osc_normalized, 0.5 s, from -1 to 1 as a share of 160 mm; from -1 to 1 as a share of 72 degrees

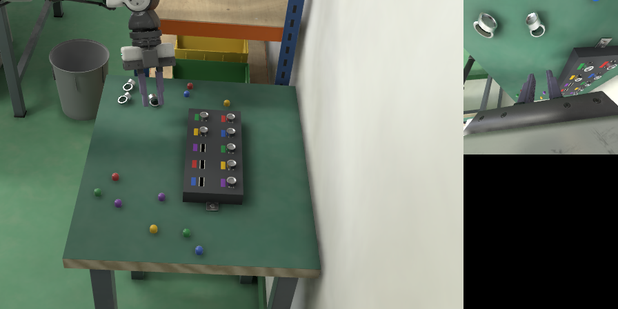R 698 111 862, 4 -50 -86, 100 4 2, 23. Camera 577 -927 1701, 21 69 -69, 97 -22 8

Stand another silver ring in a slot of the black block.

[-0.171, 0.361, 0.011, 0.147, -0.051, -0.548, 0.58]
